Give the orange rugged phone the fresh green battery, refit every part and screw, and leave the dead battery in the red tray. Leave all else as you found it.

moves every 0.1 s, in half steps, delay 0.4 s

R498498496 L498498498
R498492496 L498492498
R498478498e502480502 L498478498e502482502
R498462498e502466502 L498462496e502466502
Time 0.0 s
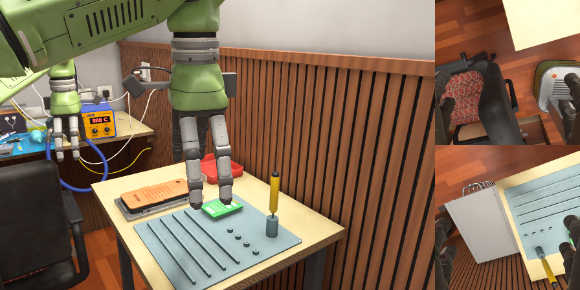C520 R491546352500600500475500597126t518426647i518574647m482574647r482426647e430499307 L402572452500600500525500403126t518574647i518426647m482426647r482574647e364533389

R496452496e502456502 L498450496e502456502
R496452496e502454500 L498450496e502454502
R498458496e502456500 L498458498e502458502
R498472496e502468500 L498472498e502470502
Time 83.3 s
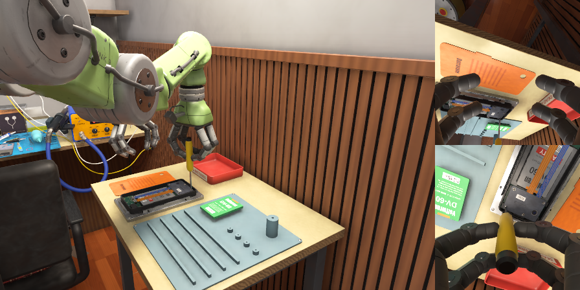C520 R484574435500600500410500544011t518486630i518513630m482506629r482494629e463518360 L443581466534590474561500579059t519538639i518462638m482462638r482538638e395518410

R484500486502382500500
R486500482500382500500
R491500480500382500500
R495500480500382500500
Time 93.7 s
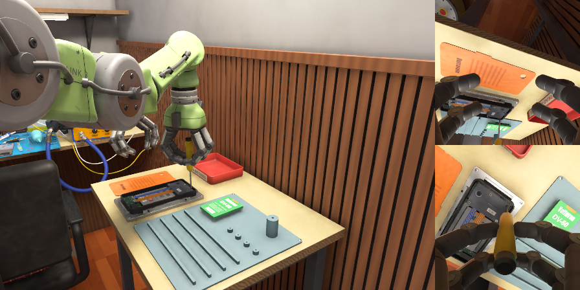C520 R481574426500600500597500474011t518486630i518513630m482506629r482494629e460517351 L443581466534590474561500579059t519538639i518462638m482462638r482538638e395518410

R498492498500510500500
R494494498500528500500
R490496498500554500500
R486496500500582500500
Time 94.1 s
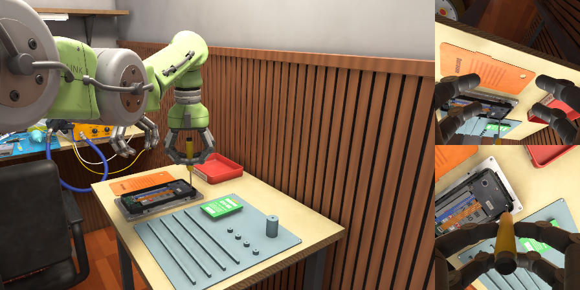C520 R482574425500600500600500501011t518486630i518513630m482506629r482494629e461516351 L443581466534590474561500579059t519538639i518462638m482462638r482538638e395518410

R482498504500602500500
R484498508500612500500
R486498510500616500500
R488496514502616500500
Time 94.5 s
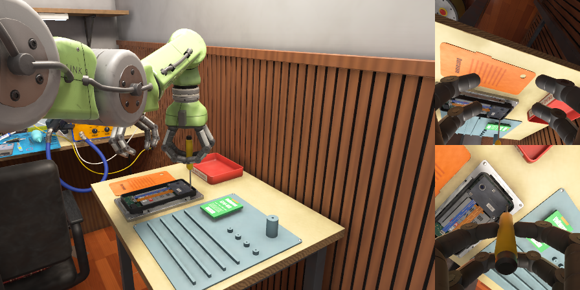C520 R481573426500600499596500473011t518486630i518513630m482506629r482494629e460517352 L443581466534590474561500579059t519538639i518462638m482462638r482538638e395518410

R492496516502616500500
R496498516500616500500
R500498516500614500500
R506498516500614500500
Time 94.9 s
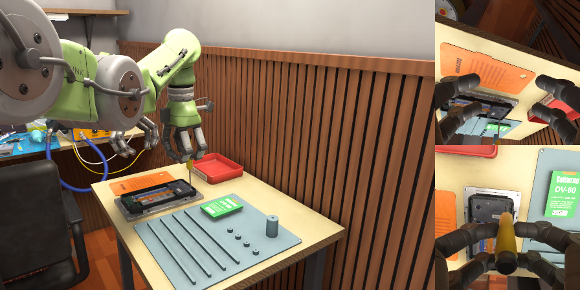C520 R478573427500600499555500416011t518486630i518513630m482506629r482494629e459519353 L443581466534590474561500579059t519538639i518462638m482462638r482538638e395518410

R510498514500616500500
R512496512500616500500
R514496508500616500500
R518498504500616498500
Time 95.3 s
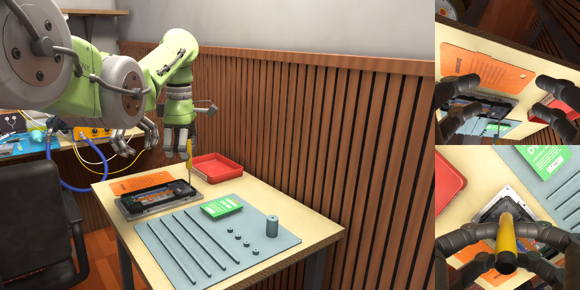C520 R477573432500600500473500404011t518486630i518513630m482506629r482494629e459519357 L443581466534590474561500579059t519538639i518462638m482462638r482538638e395518410

R520498501500616498500
R520496499502614500500
R520498495502614500500
R518498488500616500500
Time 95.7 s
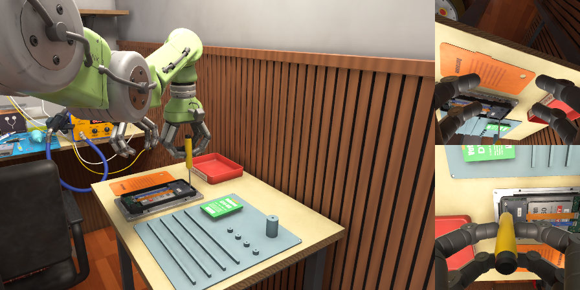C520 R479572435499600500410499456011t518486630i518513630m482506629r482494629e461517360 L443581466534590474561500579059t519538639i518462638m482462638r482538638e395518410

R516498484500616500500
R514496482500616500500
R511498480500612500500
R506498482500594500500
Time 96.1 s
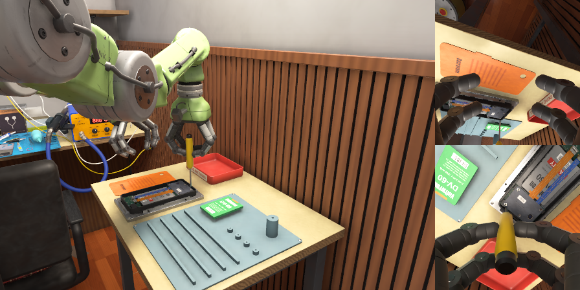C520 R484572435500600501408500538011t518486630i518513630m482506629r482494629e463518361 L443581466534590474561500579059t519538639i518462638m482462638r482538638e395518410

R502498484500570500500
R502498490500540500500
hold
hold
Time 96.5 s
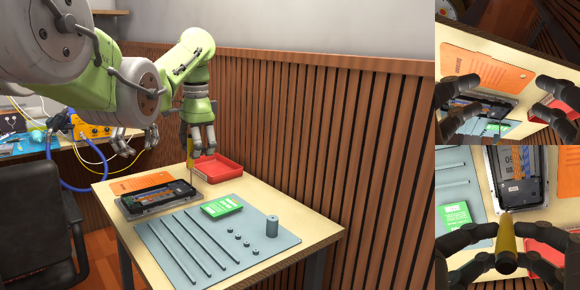C520 R487572432500600500468500595011t518486630i518513630m482506629r482494629e464520359 L443581466534590474561500579059t519538639i518462638m482462638r482538638e395518410

hold
hold
hold
hold
